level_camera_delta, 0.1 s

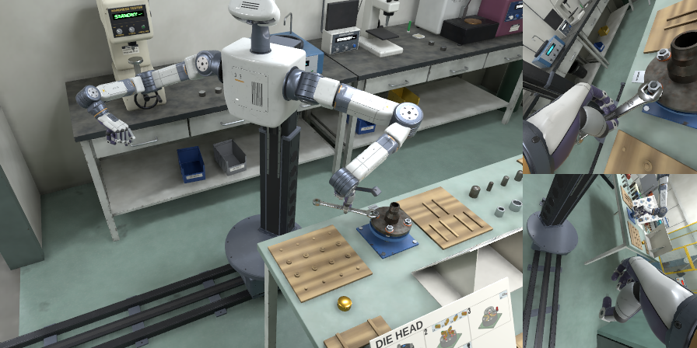R -569 913 1363, -5 97 -25, 98 0 -18, 22, tips 16 21 107, 17 72 108, 7 44 74, -10 40 66, -22 39 60. L 300 1002 1091, 0 100 0, -32 0 -95, 15, tips 15 -33 124, 23 -62 125, 6 -62 125, -10 -43 56, -22 -42 51. Base. Camera 1906, 0 61 79, 100 1 0

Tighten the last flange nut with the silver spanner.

R500500500500500500501t500500501i500501500m500500500r500500500l500500500 L496499499500499500486t502479492i499510497m499510496r500500500l500500501 B500500500
